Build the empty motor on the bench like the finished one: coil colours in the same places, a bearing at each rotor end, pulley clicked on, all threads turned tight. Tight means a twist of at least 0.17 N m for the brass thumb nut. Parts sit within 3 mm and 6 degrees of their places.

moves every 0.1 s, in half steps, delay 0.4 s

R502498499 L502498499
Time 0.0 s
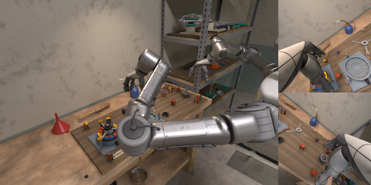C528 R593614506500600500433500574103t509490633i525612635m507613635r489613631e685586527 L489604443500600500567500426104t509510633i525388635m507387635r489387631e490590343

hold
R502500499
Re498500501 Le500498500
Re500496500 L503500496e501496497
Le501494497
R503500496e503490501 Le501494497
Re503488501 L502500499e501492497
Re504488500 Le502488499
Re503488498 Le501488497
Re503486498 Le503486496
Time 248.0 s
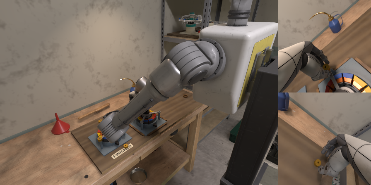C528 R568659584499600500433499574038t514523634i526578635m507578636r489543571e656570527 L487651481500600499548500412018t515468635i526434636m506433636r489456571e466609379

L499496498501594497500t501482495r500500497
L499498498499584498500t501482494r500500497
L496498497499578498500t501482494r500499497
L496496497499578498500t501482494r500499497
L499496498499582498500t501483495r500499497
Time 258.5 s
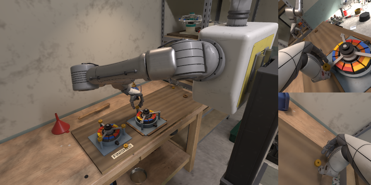C528 R568659584499600500433499574038t514523634i526578635m507578636r489543571e657569527 L487651481500600499419499441027t515471634i525427635m506428635r489457571e441561396

L501498497504400503500
L499498498504396503500
L502500499504396503500
L502500499502396503500
L501498497500410504500
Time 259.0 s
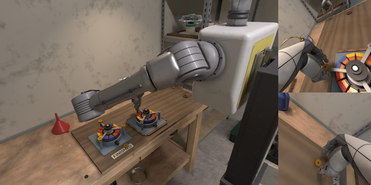C528 R568659584499600500433499574038t514523634i526578635m507578636r489543571e657569527 L487651481501600498484498401027t515471634i525427635m506428635r489457571e445583378

L501496497500450504500
L503498496499484503500
L500498496
hold
L501498497501502502500t501497500i500503500m500502500
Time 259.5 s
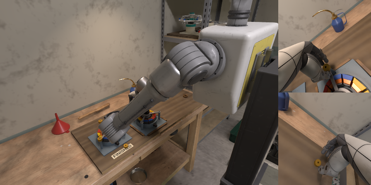C528 R568659584499600500433499574038t514523634i526578635m507578636r489543571e656570527 L487651481501600500565499424027t515471634i525427635m506428635r489457571e467610379

L501498497501508502500t501494500i500505500m500505500e488490500
L501498497500514500500i500505500
L498498497500520500500t500498500i500505500m500505500
L498498497500534500500i500503500m500502500
L499498498500566500500t501492498i500503499m500502499
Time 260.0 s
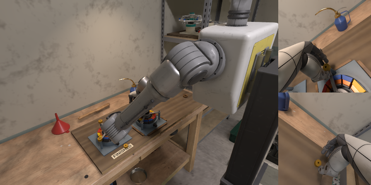C528 R568659584499600500433499574038t514523634i526578635m507578636r489543571e656570527 L487651481500600500566500425024t515469634i525429635m506429635r489457571e469612381

L501498497502592499500t502485496i499505498m500504498r500500497e424418474
L500498496501602497500t502480494i499507497m500507497
L498498497501602497500t502482494r500500497
L501498497501604497500t502482494i499509497m500508497r500500497
L502496499501598497500t501483495r500500497
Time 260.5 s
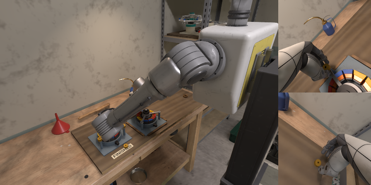C528 R568659584499600500433499574038t514523634i526578635m507578636r489543571e656570527 L487651481499600499533500405018t516467635i526433636m506433635r489457571e461605377

L501496497501588497500t501483495r500500497
L499496498499578498500t502482494i498508498r500499497
L497496499500578500500t502482494r500499497e506444577
L499496498500582500500t501482495
L501496497499588498500t501483495i498510497r500499498
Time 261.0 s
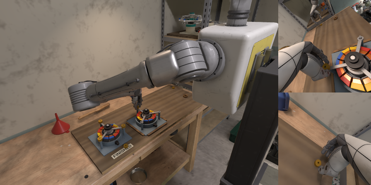C528 R568659584499600500433499574038t514523634i526578635m507578636r489543571e656570527 L487651481499600500444500417016t516466634i526433635m506433635r489457565e442574382

L501496497499594498500t501483495
L503496498497600499500t501483494r500499499
L503496498497604499500t501483494r500498499e554512593
L503496496498604501500t501483494
L503496496498604501500t501483494e561500590
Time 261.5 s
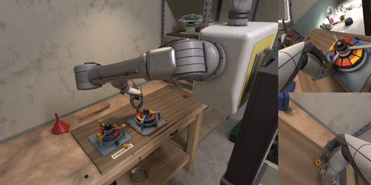C528 R568659584499600500433499574038t514523634i526578635m507578636r489543571e656569527 L487651481499600501403500478016t516465634i526433636m506433635r489455561e443562400

L503496496498604501500t501483494i498509497
L503496496499604503500t501482494e557490574
L502496495499604503500t501482495
L502496495499604503500t501482495
L503496496499602503500t501482495i499508498e534490536
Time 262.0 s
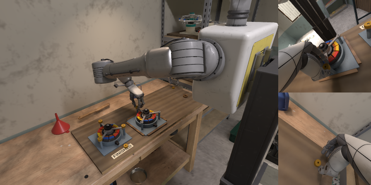C528 R568659584499600500433499574038t514523634i526578635m507578636r489543571e657569527 L487651481501600501425500566016t516466634i526433635m506433635r489453560e455565420

L502496495499604503500t501481494
L502496495499592503500t501481494
L502496495499552503500t501482494
L502496495501518502500t501482494
Lt501482494
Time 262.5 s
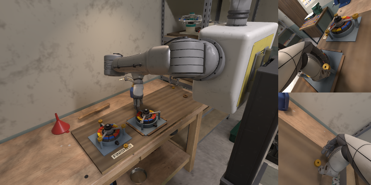C528 R568659584499600500433499574038t514523634i526578635m507578636r489543571e657569527 L487651481501600501509499600017t516466635i525433636m506433635r489453560e465562433

Lt501482494
L500496496498498501500t501488497i499505498m500504498
L500496496498488501500t500497500i500501500m500501500e508500507
L500496496500470500500t500501500i500499500m500499500
L500496496500438500500i500499500
